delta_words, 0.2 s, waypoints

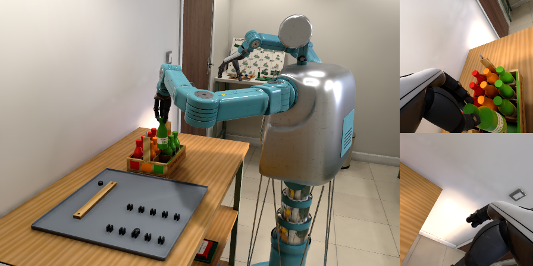R 166 340 1826, 0 100 0, -83 0 55, 96, tips 15 -12 123, 21 106 124, 4 106 125. L -129 426 1353, 0 100 -1, 46 -1 -89, 17, tips 16 -30 124, 21 -62 125, 4 -62 125. Base. Camera 664, 1 33 94, 100 -4 0

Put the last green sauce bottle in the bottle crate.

R right 0 L down 25 tipaway 0 close 15t501482495i500510497m501509496
